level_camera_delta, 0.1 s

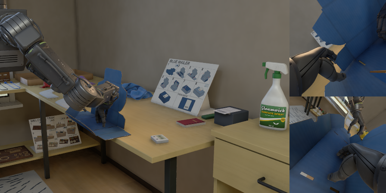R -214 463 1535, 1 100 1, -46 -1 89, 59, tips 13 3 104, 17 75 105, 3 74 105, -10 76 102, -24 77 91. L -300 436 1732, 37 93 -2, -87 34 -36, 41, tips 13 -13 105, 17 -67 105, 4 -66 105, -10 -66 102, -23 -68 92. Base. Camera 478, 0 21 98, 100 0 0

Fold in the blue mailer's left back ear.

R499508498498500500499t500502500i501500501m500501500r500500500l500500500 L478501472505499495499t500500500i500502500r500500500l501500500 B500500500
